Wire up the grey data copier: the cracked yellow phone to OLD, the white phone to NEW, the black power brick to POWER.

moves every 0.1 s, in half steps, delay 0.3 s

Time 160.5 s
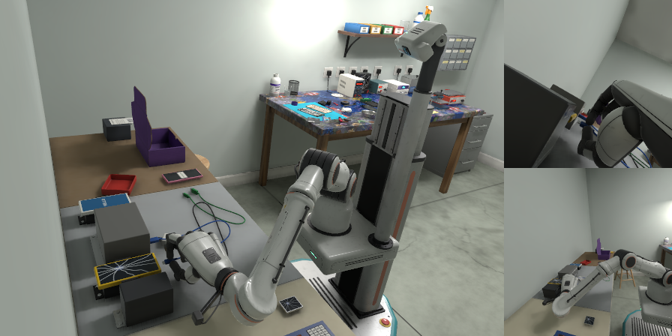C526 R457673453442562552461422549000t525553654i526580656m509564588r486562579l469560572e554615490

R499496503498504501500
R494498502496508501500
R494498502494510502500
R494498500494510502500
R496496500494510502500t500506499i501492495m500500501
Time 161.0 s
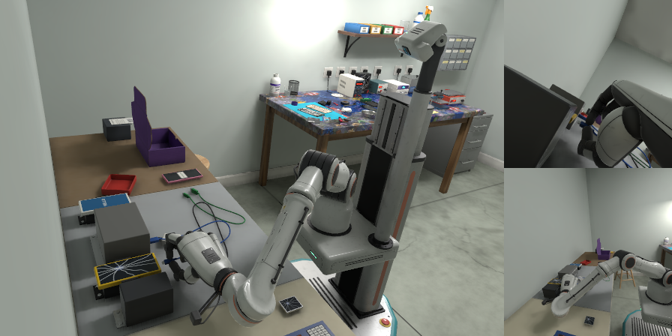C526 R456673453443563553463423551000t525554654i526580656m509564588r486562579l469560572e553617490

R496498501496508501500t500505499i501493496
hold
R501498502498502501500
R501498502
hold
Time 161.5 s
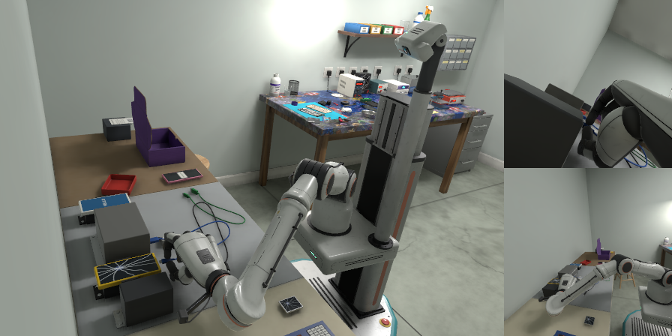C526 R455673453446564555468424557000t525554654i526580656m509564589r486562579l469560572e551622488

hold
hold
R497496499
R492496497
R490496497
R490496497
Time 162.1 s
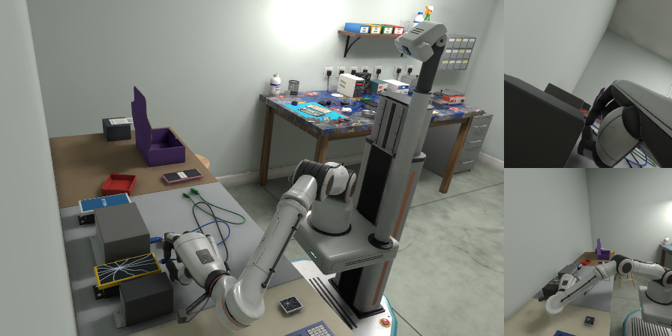C526 R455673453447564555468425558000t525554654i526580656m509564589r486562579l469560572e551623488

R493498498t502506498i502491494
Rt502508497i502489493
Rt503510496i503488492
Rt503511495i503486491
Rt503513494i503484490
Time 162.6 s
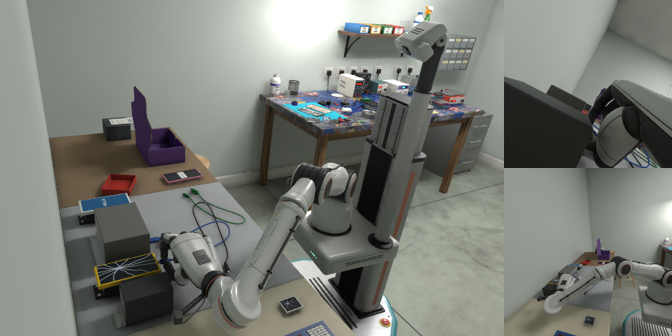C526 R453673452447564555468425558000t524554654i526580656m509564589r486562579l469560572e550625487

Ri503485490
Rt503512495
Rt503511495i503486491
hold
hold
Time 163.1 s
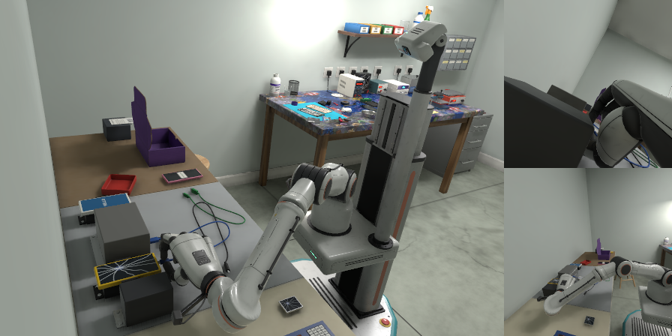C526 R453673452447564555468425558000t524555654i526580656m509564589r486562579l469560572e550625487

hold
hold
R496496501
R493496498
hold
hold
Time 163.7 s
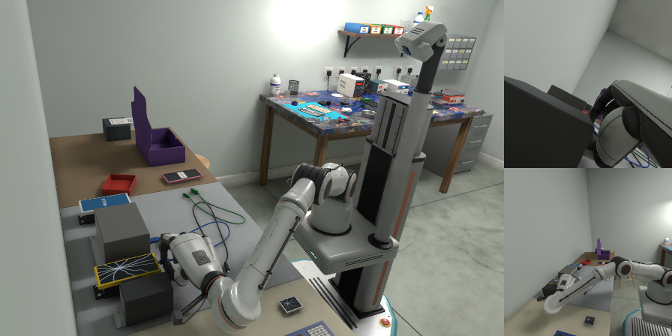C526 R453673452446564555468425558000t524555654i526580656m509564589r486562579l469560572e550625487

hold
hold
R493496498
R490496497
hold
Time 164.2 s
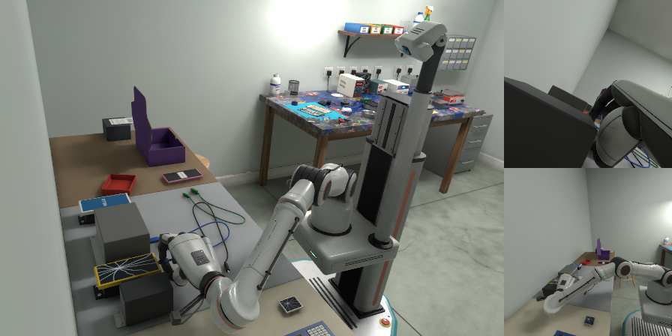C526 R452673451447564555468425558000t524555653i526580656m509564589r486562579l469560572e549626487

Rt504509497
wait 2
R498498501t502505498i501493495
R501498502t500500499i500499500
Rt500499500i500501500
R503494501t500498500i500502500
R514482492t500497500i500503499
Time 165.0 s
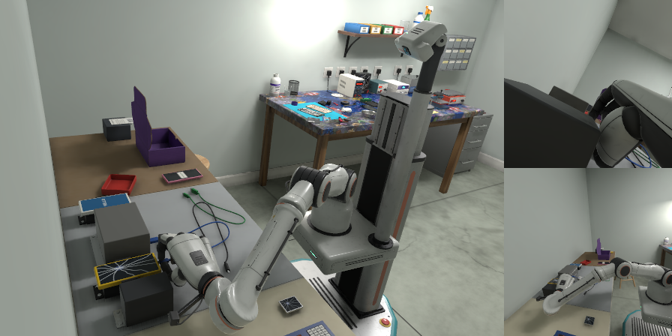C526 R452673451446564555468425558000t523555653i526580657m509564589r486562579l469560572e549627486

R528466485t500497500i500503499
R529442491489500498500t500496500i499503500m500500501r500500501l500500501
R517428506477500492500t501497501m500499507r500499502l500499502
R508436521470502488500t501497501m500499508r500497509l501497507
R506464526468502489500m499500508r500495508l501497509
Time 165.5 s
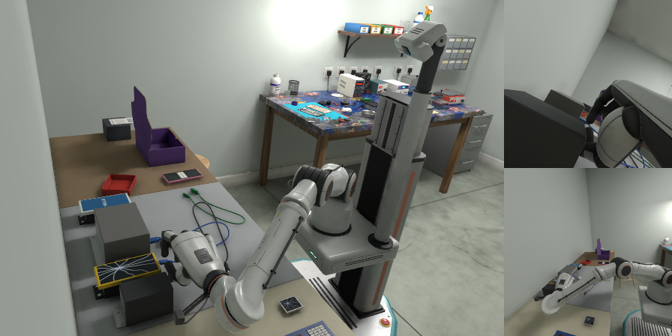C526 R456666448446566553468426560002t523551653i526584656m509564589r486562579l469560572e551623487

R505484524468502489500m500500504r500498508l501499505
R507492523467502491500m500500503r500501505l501500502
R506494526465502492500m500500503r500501504l501500502
R506496526467502491500m500500503r500500503
R505494524467504491500m500500503l500500502
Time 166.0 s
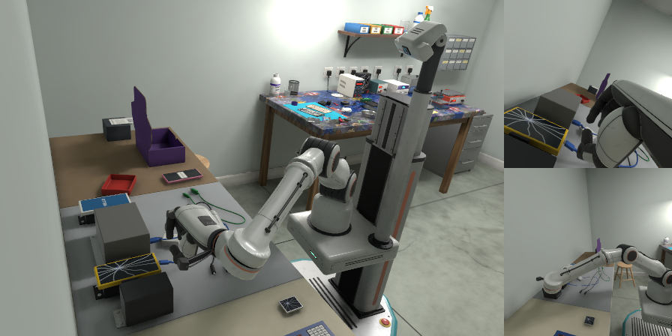C526 R458658452454582533463448577005t524548654i525586657m509563599r486557589l469557580e554608495

R505496524465504492500m500500503r500499502l500500502
R506496526465504492500
R506496526467506491500m499499502l501499501
R506502521472506487500l501499501
R505510518480504482500m500499502
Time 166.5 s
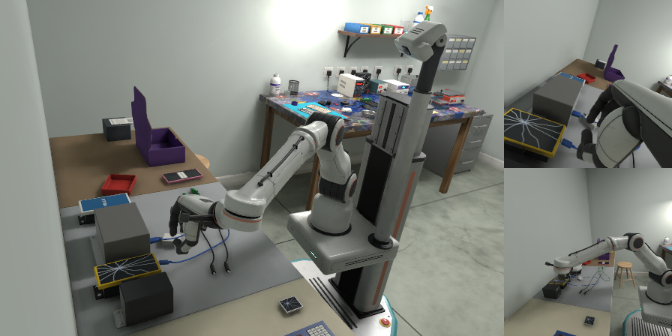C526 R459659456460591506463478590005t524548654i525586657m509563603r486557594l469556583e557593509

R502514510491502482500m500500501
R500512506499502486500
R501506504501500491500
hold
hold
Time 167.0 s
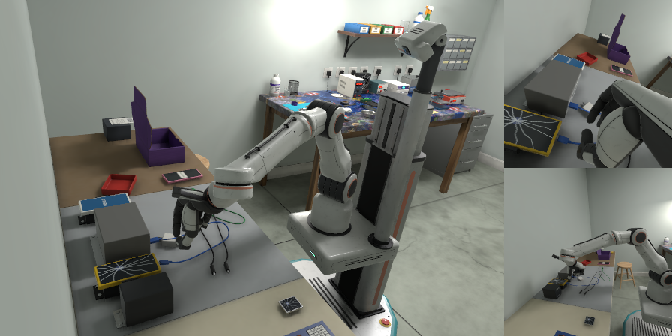C526 R461662460473596490466500594004t524548654i525586657m509562605r486557594l470555584e557588517

hold
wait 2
R493508492501496508500t500498500i500502500
R486518482500490517500
R484526474500486523500
R483528472497486525500
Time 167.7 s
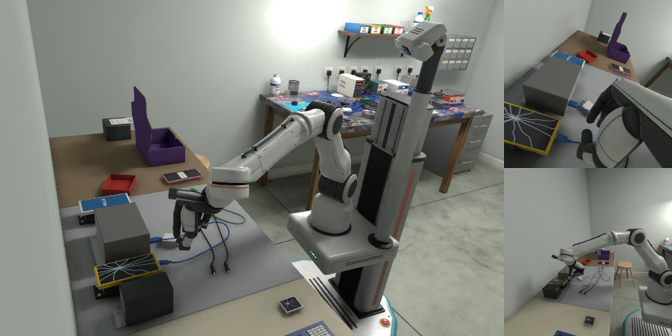C526 R460663459472596490464499593005t524548654i525586657m509562605r486557594l470555584e557588517

R484536476496490519500
R488538485498492511500
R493536492498496507500
R495530498
R498516501
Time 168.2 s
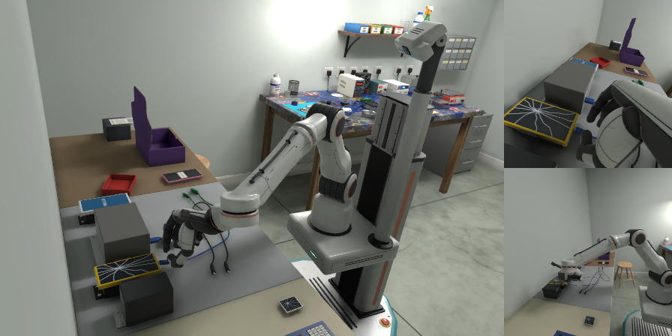C526 R455671452458590486456493590007t524546654i525588657m509562606r486557594l470555584e558589515

hold
R501496502
hold
Rt500503500i500497500
R501500502t500506500i500495500
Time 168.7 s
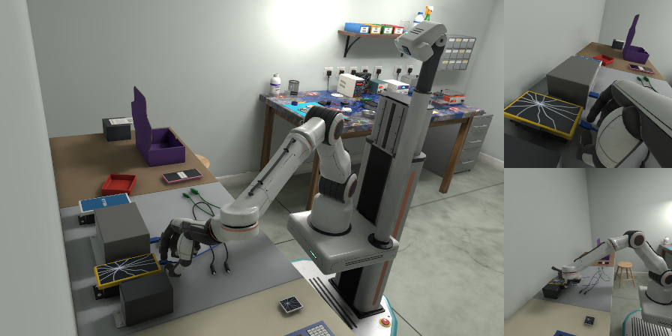C526 R454676451456589485455493589007t524546654i525588657m509562606r486557594l470555584e557591513

hold
Ri500495500
Rt500497500i500495500
Rt501500499i501497498r500500499
Rt502508496i502492495m500500497r500500496l500501497
Rt502516493i503487492m500499495l501500496
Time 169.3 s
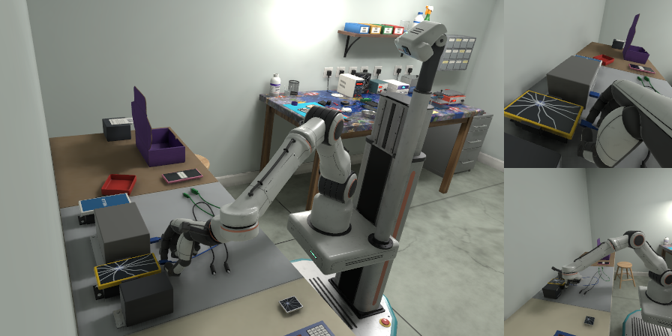C526 R453677451457589485455493589000t524551655i525583657m509562605r486557594l470555584e557591513

Rt502517492i503486492m500500495r500500496l501501496
Rt502516493i503485492m500500495r500500496l501501496
Rm500500495r500500496
Ri501484492m500500496r500501496l500501497
Rm500500496r500501496l500501497
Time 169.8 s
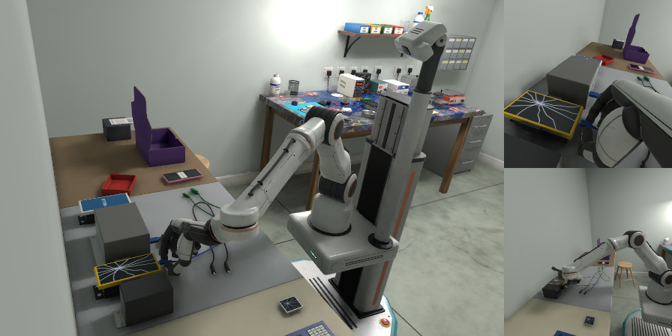C526 R453677451457589485455493589000t525553653i528581656m509561600r486557590l470556580e557591513

R502496499502500499500m500500496r499501496l500501497
R502496499505504496500m500500496r499501496l500501497
R502494499508508493500m500501497l500501497
R500494500509508490500m500501497r500502497
R500494500509508490500
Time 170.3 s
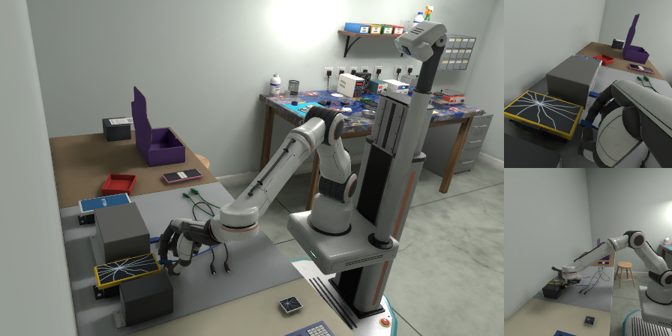C526 R454677451457589486456492589000t524554653i527581656m509561593r486558583l470558575e556592512

R500496500507508491500m500502498r500502499
R502496499507508491500
R499494498507508491500
R497496497506508493500
R492498497503504497500
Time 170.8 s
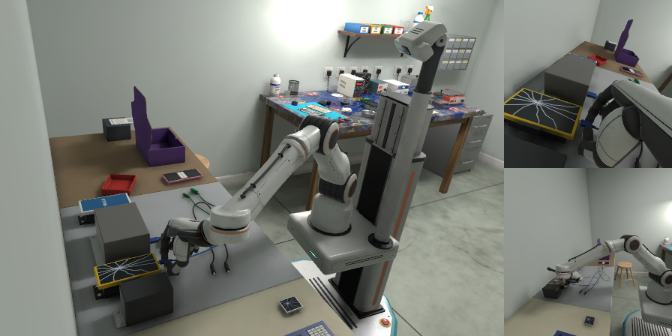C526 R454676451464593496462489592000t524554653i527581656m509564589r486560580l469559572e552598507

R490498495
hold
hold
hold
Rt506514494r499501499
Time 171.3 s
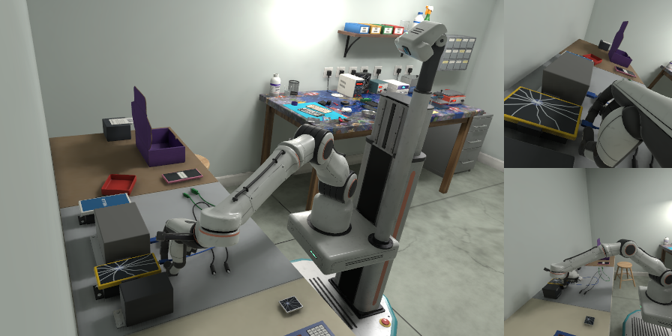C526 R454676451469595501466488593000t523554653i527581657m509564588r486560580l469559572e549602504

hold
hold
R493498498
R490498497
R490498497
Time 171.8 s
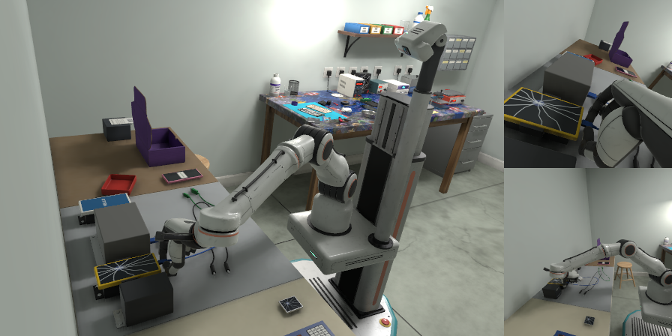C526 R453676451468595501466488593000t523554653i527581657m509564588r485561580l469559572e549603503

hold
R493496498t504514493i502483490
hold
Rt503510495i502487493
R498498501t502503499i502495498
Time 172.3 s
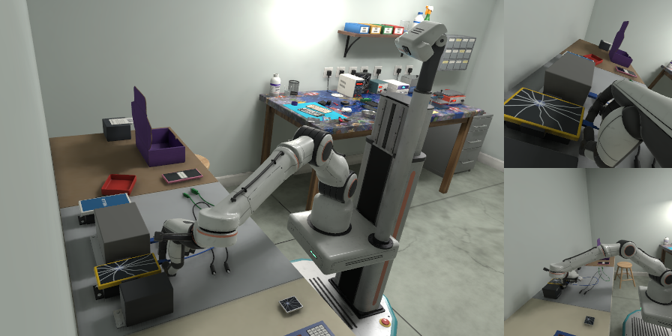C526 R453676450468595501466488593000t523554653i527582657m509564588r485561580l469559572e549603503

R501498502t501499500i501500500
R501498502t501499500i501501500
R501496504t501498500i500501500
R510476505t501498500i500501499
R520454512500502500500t501498500i500501499
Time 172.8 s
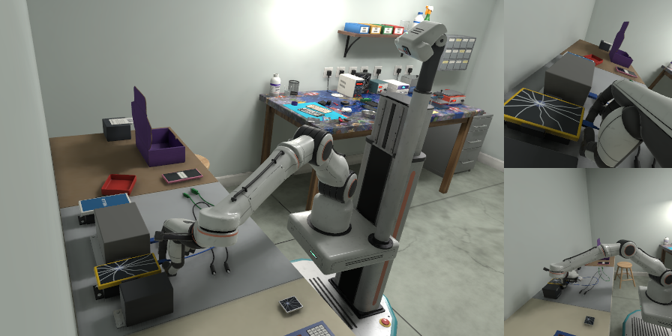C526 R453675450468595501466488593000t522553653i527583657m509564588r485561580l469559572e549603503

R521440537500508500500t500499500i500501499
R515442565498518501500t500498501i499501500m500498506r500498505l500498504
R510448586496524501500t501498501m500497510r501498505
R508458598496528501500m500498512r501496506l500498508
R509472606498530501500t501498501m500500509r501499507l501499506
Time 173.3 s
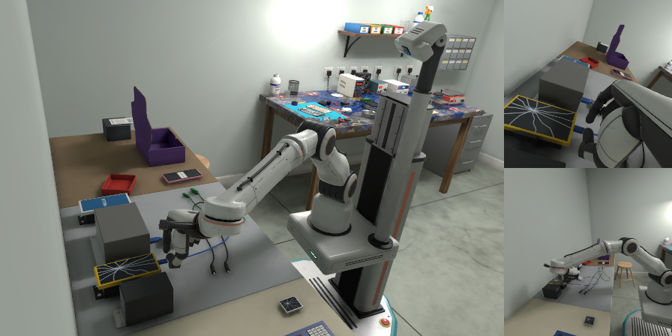C526 R456667453468595502468488594002t523551653i527585656m509564588r485561580l469559572e551598506

R509488606498530501500m500500503r500499506l501500504
R507498607498532501500m500500503r499501505l501500502
R508500610498532501500m500500503r499500503l500500502
R508500610499532503500r500500503
R510498608499532503500l500499502
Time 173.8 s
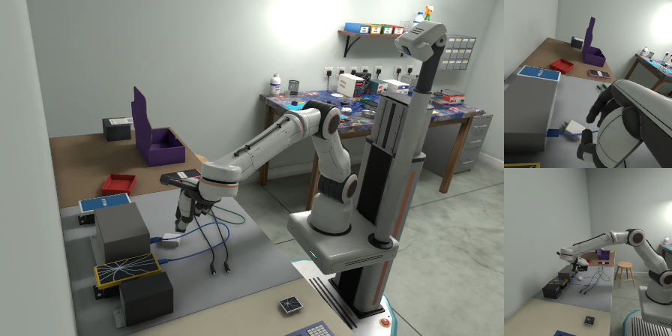C526 R458658479467594505492492599004t524548654i526586657m509562602r487557590l469556581e555587520

R508500609499532503500r500500501l501499501
R508500609499532503500l501499501
R510500608499532503500
R510500608501532502500
R507500607501532502500
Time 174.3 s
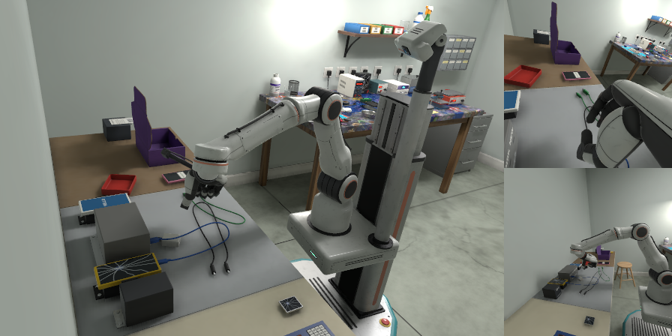C526 R461658511466593512524496597004t524548655i526586657m509561605r486557594l469555584e558580535

R507500607499532503500
R508502610499532503500
R509508601500530500500
R506530581496524495500
R503554559491516488500
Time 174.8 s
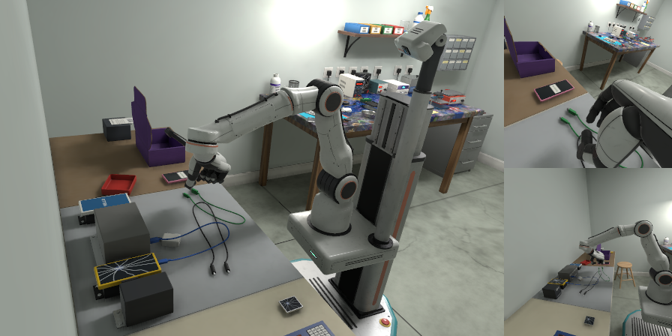C526 R462658538468593519548499588005t524548655i526586657m509561605r486557594l470555584e560578542

R502556532490508487500
R502546510494504490500
R503524501496502495500
R502506499
hold
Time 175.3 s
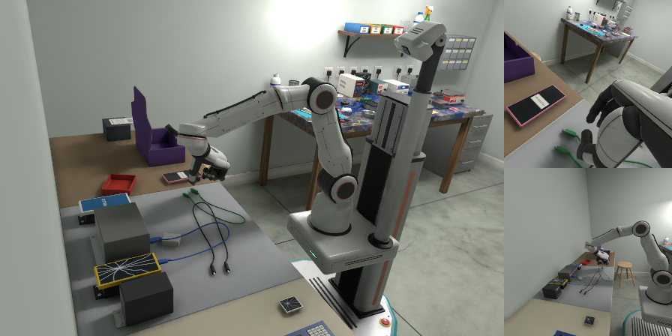C526 R464669557478596518564500577005t524548655i526586657m509561605r486557594l470555584e554579547

hold
R495506508492500497500
R487516516483500496500
R484522519480500497500
R486524518480500497500
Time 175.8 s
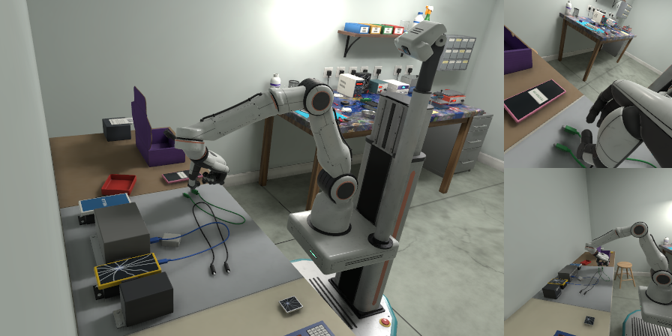C526 R464672557480597516564501577005t524548655i526586657m509561605r486557594l470555584e553579548

R489528515483498496500
R492532512489498498500
R496532506494500500500
R501526502
R503514501
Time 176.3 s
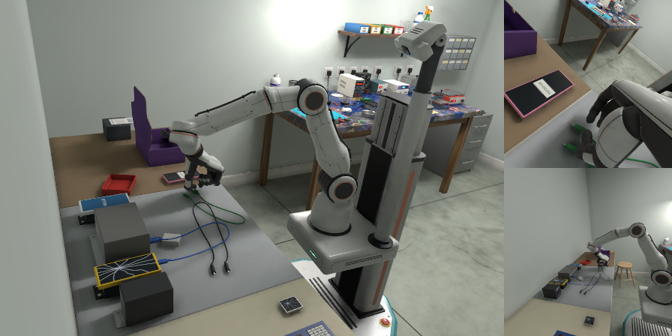C526 R460679560484599499564511576005t524548655i526586657m509561605r486557594l470555584e549581551

Ri499500500
hold
hold
Rt501499501
Rt500504501i500496501
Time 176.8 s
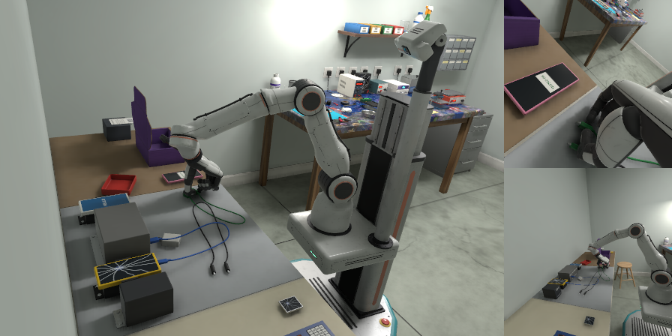C526 R460684561484599497564513576003t524548654i526585656m509561605r486557594l470555584e548581551

R502502499
R502500499t500505500
Rt500504499i500495500
R503494503500504500500t500504500
R508484510500510500500t500499500i500499500
R512480521500516500500t501503497i501497497m500500499r500500498l500501499
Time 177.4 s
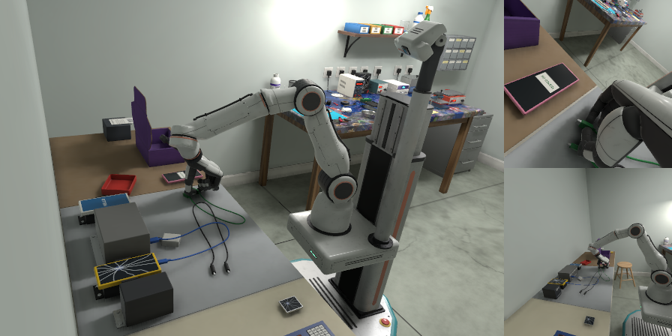C526 R460683561484599498564512576000t524552655i526582657m509561605r486557594l470555584e548581551

R517486528500524500500t502507495i502493495m500500496r500500496l501500496
R519496531500528500500t502510495i502491495m500500495r500500496l501501496
R519498533500528500500m500500495r500500496l501501496
R515506528500524500500t501510496i501491496m500500495r500500496l501501496
R512516519499516498500m500500496r500501496
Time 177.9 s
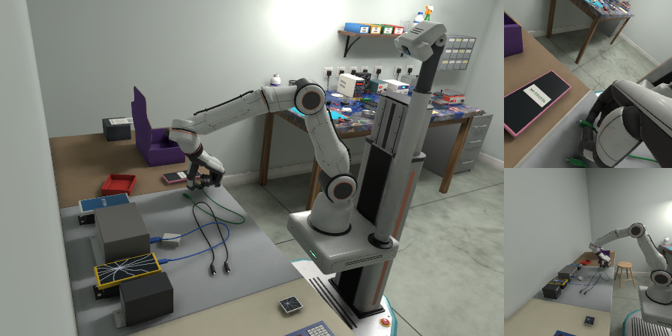C526 R463681566484599501577512563000t525554654i527579655m509562601r486557590l470556581e549581553

R508518510501508497500m500500496r500501496l500501497
R504508505m500500496r500501496l500501497
hold
Rm500501496r499501496l500501497
hold
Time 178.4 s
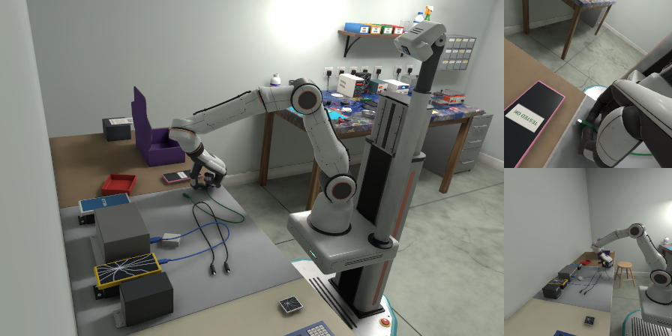C526 R466684571485599503584512552000t524554654i526579656m509562595r486558585l470557576e547581555

hold
Rm500502498r500502499l500501499
R501500497
hold
Rr499502499
hold
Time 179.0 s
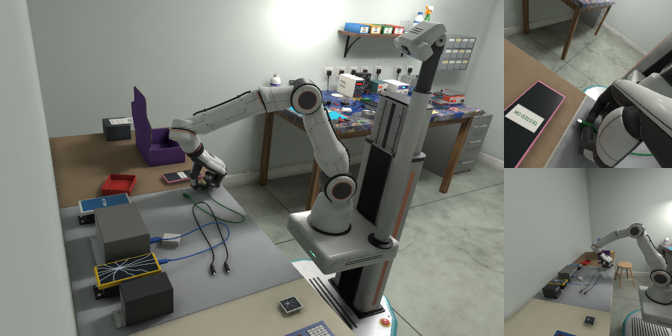C526 R466684571485599503584512553000t524554654i526579656m509564589r486559580l469559573e547582555

hold
Rt501505498i501495498r500499500
Rt500501500i500499500
Rt500499500i500501500
Rt500498500i500502500
Rt500498500i500503500
Rt500497500i499503500
Rt500496500i499505501m500498506r500499505l501498504
